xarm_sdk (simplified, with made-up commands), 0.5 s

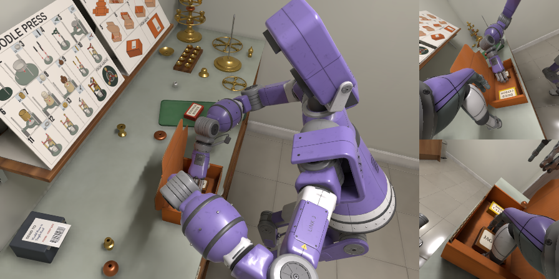R 402 45 19, 0 -1 -100, -2 100 -1, 61, tips 15 8 124, 21 84 125, 4 84 125, -13 84 122. L 400 268 208, 0 0 -100, -34 94 0, 75, tips 15 -2 124, 21 -92 125, 4 -91 125, -13 -92 122. Base. Camera 249 799 1000, 13 -71 -69, -96 -25 8
right.set_servo_cartesian([401.7, 45.2, 19.3, -179.7, 0.0, -178.9])
right.set_gripper_position(538)
right.move_thumb(14.7, 8.1, 124.0)
right.move_index(21.0, 84.1, 125.2)
right.move_middle(3.7, 83.7, 125.3)
right.move_ring(-12.8, 84.2, 121.6)
left.set_servo_cartesian([400.2, 267.6, 208.0, 180.0, -0.1, -160.0])
left.set_gripper_position(660)
left.move_thumb(15.1, -2.0, 124.3)
left.move_index(20.9, -91.7, 125.0)
left.move_middle(4.4, -91.4, 125.1)
left.move_ring(-12.7, -91.7, 121.9)
base.move(0.0, 0.0, 0.0)

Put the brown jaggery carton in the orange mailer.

right.set_servo_cartesian([402.2, 41.2, 79.2, -179.7, 0.0, -178.9])
right.set_gripper_position(536)
right.move_thumb(14.9, 8.6, 124.8)
right.move_index(21.0, 84.9, 125.2)
right.move_ring(-12.7, 84.4, 121.6)
left.set_servo_cartesian([400.2, 267.5, 208.0, 180.0, -0.1, -160.0])
left.set_gripper_position(662)
left.move_thumb(15.1, -1.9, 124.3)
left.move_index(20.9, -91.5, 125.0)
left.move_middle(4.4, -91.6, 125.1)
left.move_ring(-12.7, -91.9, 121.9)
